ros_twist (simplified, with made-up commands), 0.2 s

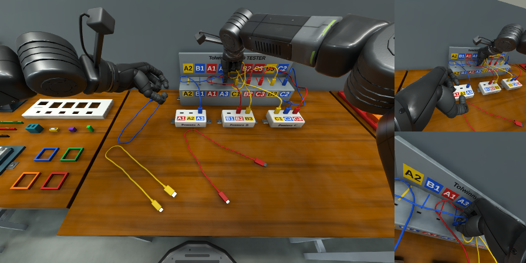R 741 -111 113, 0 -2 -100, 98 -21 1, 0, tips 11 38 125, 16 55 126, 6 45 62, -10 43 56, -22 42 51. L 531 79 190, 4 -71 -71, -100 -5 0, 15, tips 17 -25 106, 17 -68 107, 7 -43 74, -10 -40 66, -21 -39 60. Base. Head 0 36. Camera 198 2 425, 65 0 -76, 0 -100 0

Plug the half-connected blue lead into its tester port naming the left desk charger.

right_twist: {linear: {x: 0.002, y: 0.001, z: -0.009}, angular: {x: 0.00, y: -0.01, z: -0.01}}
right_gripper: {position: 0.000}
right_thumb: {thumb_x: 0.000, thumb_y: 0.000, thumb_z: 0.000}
right_index: {index_x: 0.000, index_y: 0.000, index_z: 0.000}
right_middle: {middle_x: 0.000, middle_y: 0.000, middle_z: 0.000}
right_ring: {ring_x: 0.000, ring_y: 0.000, ring_z: 0.000}
right_little: {little_x: 0.000, little_y: 0.000, little_z: 0.000}
left_twist: {linear: {x: 0.000, y: 0.000, z: 0.000}, angular: {x: 0.00, y: 0.00, z: 0.00}}
left_gripper: {position: 0.016}
left_thumb: {thumb_x: 0.000, thumb_y: 0.000, thumb_z: 0.000}
left_index: {index_x: 0.000, index_y: 0.000, index_z: 0.000}
left_middle: {middle_x: 0.000, middle_y: 0.000, middle_z: 0.000}
left_ring: {ring_x: 0.000, ring_y: 0.000, ring_z: 0.000}
left_little: {little_x: 0.000, little_y: 0.000, little_z: 0.000}
cmd_vel: {linear: {x: 0.000, y: 0.000}, angular: {z: 0.00}}
head: {pan: 0.00, tilt: 0.00}
